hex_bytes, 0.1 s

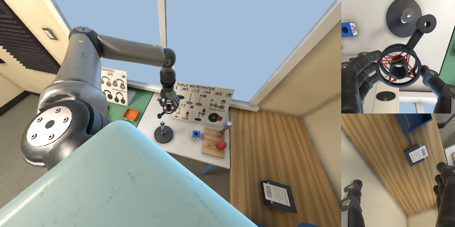R 638 345 -126, 0 100 0, -79 0 62, 126, tips 0 -75 145, 23 74 147, 0 74 147, -23 74 147. L -13 567 455, 1 100 -1, -95 1 30, 72, tips 0 47 145, 23 -36 146, 0 -43 147, -23 -38 147. Base. Head 38 55. Camera 818, 0 82 57, 100 0 0

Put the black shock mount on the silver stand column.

8008008008008008000008008008008008008008008008008008008008397C681F7FE7F97E58A5800800800800800800800800800800800800800800800800800
